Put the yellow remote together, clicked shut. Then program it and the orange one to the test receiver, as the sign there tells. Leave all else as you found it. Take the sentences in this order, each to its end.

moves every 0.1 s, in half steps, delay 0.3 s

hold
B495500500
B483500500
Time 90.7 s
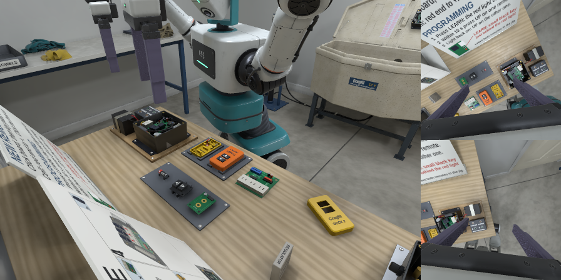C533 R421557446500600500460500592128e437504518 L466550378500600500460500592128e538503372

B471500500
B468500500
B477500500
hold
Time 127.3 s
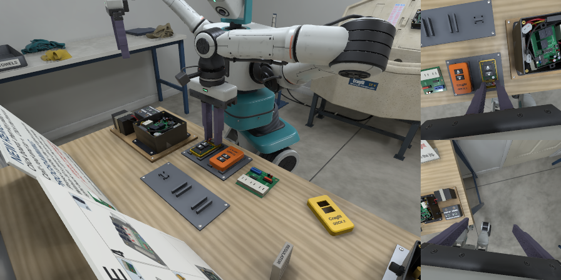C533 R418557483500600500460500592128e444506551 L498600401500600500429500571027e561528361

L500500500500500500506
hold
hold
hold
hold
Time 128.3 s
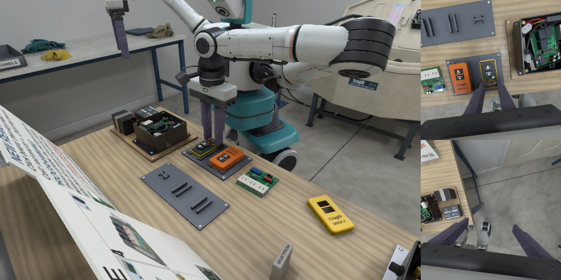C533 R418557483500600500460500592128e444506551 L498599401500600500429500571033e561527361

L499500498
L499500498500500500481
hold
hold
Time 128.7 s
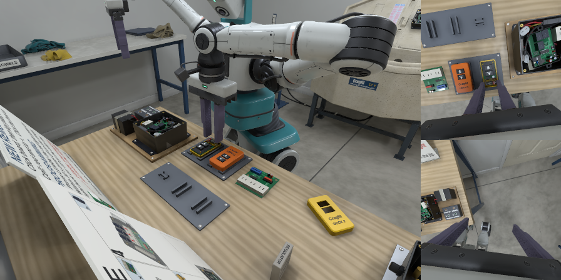C533 R418557483500600500460500592128e444506551 L498597401500600500429500571033e562527362

hold
hold
hold
hold
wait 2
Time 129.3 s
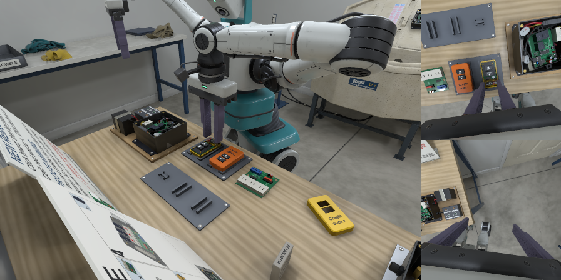C533 R418557483500600500460500592128e444506551 L497597401500600500429500571015e562527362

hold
L500504500
L500508500
L501514502
L501518502e495512493
L501520502
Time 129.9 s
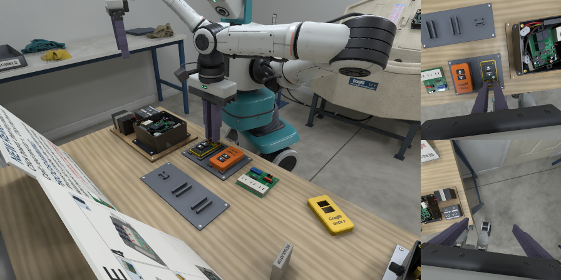C533 R418557483500600500460500592128e444506551 L497598401500600500429500571014e562527361

L500522500
hold
hold
hold
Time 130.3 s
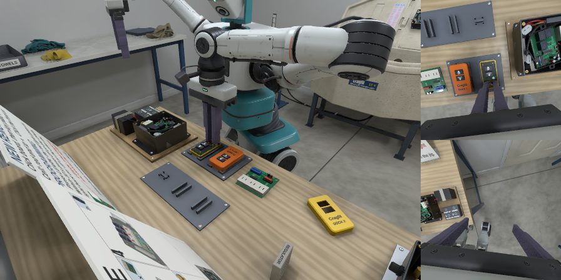C533 R418557483500600500460500592128e444506551 L497599401499600500429500571014e561528361

L501500502
L501486502
L500484500e506478513
Le510462520
Le510458525
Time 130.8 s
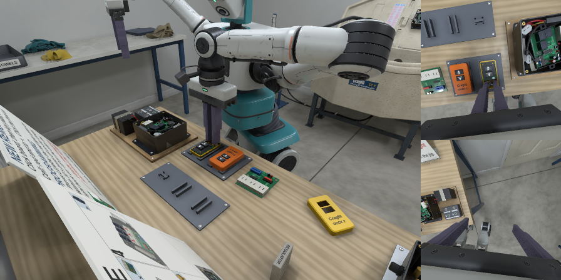C533 R418557483500600500460500592128e444506551 L498599401500600500429500571014e561528361

Le510456527
Le509454533
L500498500500498500540e510456535
L505494494500496500540e515478521
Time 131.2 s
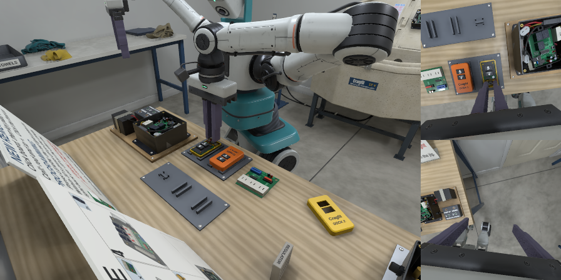C533 R418557483500600500460500592128e444506551 L498597401500600500429500571014e563519366

L513488484500492500540
L532484465500482500540
L549482448500474500535
L556484441500472500500e576574490
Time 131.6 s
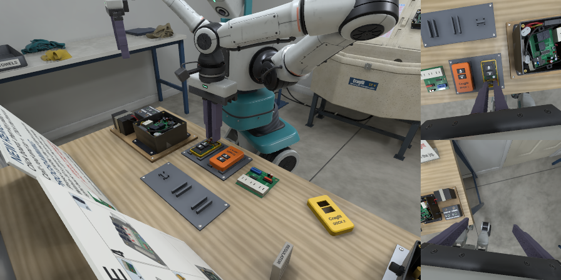C533 R418557483500600500460500592128e444506551 L498596400500600500428500569016e567514371

L557490439499472498500e572558505
L559492438499472498500e573518537
L568492430496468498500e579492562
L578492420496464498500e577488573
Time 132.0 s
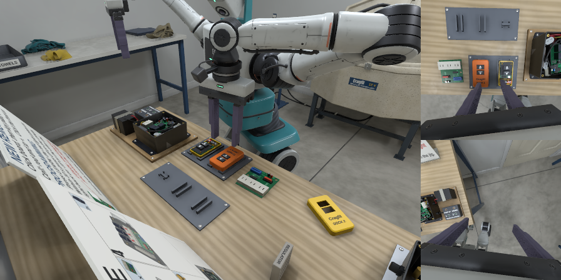C533 R418557483500600500460500592128e444506551 L509593388499600501416499554054e584529369

L582494415499462498500e564490570
L582494415499460498500e549502556
L582496415498460497500e539506544
L582500415498462497500e527498537
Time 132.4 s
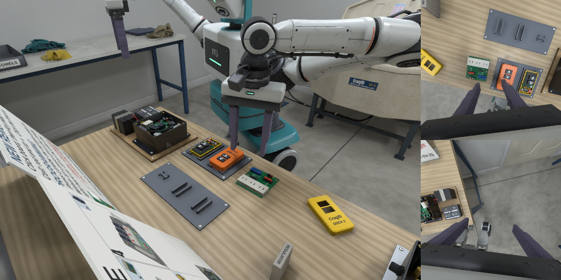C533 R418557483500600500460500592128e444506551 L521591375499600500406499535062e597528380

L582500415499462498500
L580502416499462498500
L571512425498464497500
L559518438498468497500
